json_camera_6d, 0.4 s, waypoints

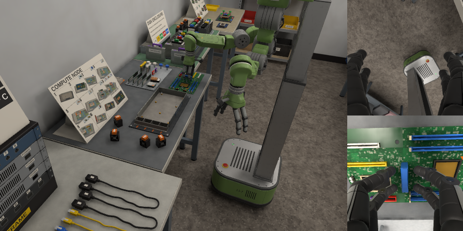R 96 -262 1812, -4 81 58, -33 54 -78, 30, tips 18 -23 147, 18 23 146, -18 23 146, -18 -23 147. L 239 24 1167, -4 81 58, -52 -51 68, 126, tips 18 74 147, 18 -74 147, -18 -74 147, -18 74 147. Base. Camera 863, 4 -81 -58
{"right": {"position": [0.096, -0.262, 1.812], "rotation": [0.944, 0.220, -0.245, -0.327, 0.537, -0.777], "gripper": 0.030, "thumb": [0.018, -0.023, 0.147], "index": [0.018, 0.023, 0.146], "middle": [-0.018, 0.023, 0.146], "ring": [-0.018, -0.023, 0.147]}, "left": {"position": [0.239, 0.024, 1.167], "rotation": [-0.853, 0.273, -0.445, -0.521, -0.515, 0.681], "gripper": 0.126, "thumb": [0.018, 0.074, 0.147], "index": [0.018, -0.074, 0.147], "middle": [-0.018, -0.074, 0.147], "ring": [-0.018, 0.074, 0.147]}, "base": [0.000, 0.000, 0.000]}

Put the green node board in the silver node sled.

{"right": {"position": [0.096, -0.262, 1.811], "rotation": [0.944, 0.221, -0.244, -0.327, 0.537, -0.778], "gripper": 0.016, "thumb": [0.018, -0.014, 0.147], "index": [0.018, 0.016, 0.146], "middle": [-0.018, 0.016, 0.146], "ring": [-0.018, -0.015, 0.147]}, "left": {"position": [0.239, 0.024, 1.167], "rotation": [-0.853, 0.273, -0.445, -0.521, -0.515, 0.681], "gripper": 0.126, "thumb": [0.018, 0.074, 0.147], "index": [0.018, -0.074, 0.147], "middle": [-0.018, -0.074, 0.147], "ring": [-0.018, 0.074, 0.147]}, "base": [0.000, 0.000, 0.000]}
